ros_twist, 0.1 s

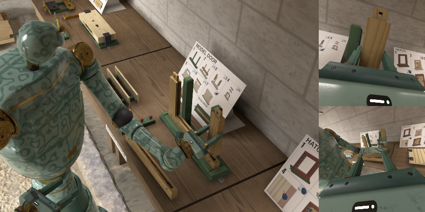R 387 -295 420, 16 97 -16, 99 -17 -1, 54. L 635 300 232, 56 76 34, 80 -59 0, 56. Base. Camera 928 -803 1323, -33 68 -65, 90 44 0

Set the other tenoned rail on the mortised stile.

right_twist: {linear: {x: 0.000, y: 0.000, z: 0.000}, angular: {x: 0.00, y: 0.00, z: 0.00}}
right_gripper: {position: 0.054}
left_twist: {linear: {x: -0.005, y: 0.008, z: -0.030}, angular: {x: 0.00, y: 0.00, z: 0.00}}
left_gripper: {position: 0.046}
cmd_vel: {linear: {x: 0.000, y: 0.000}, angular: {z: 0.00}}
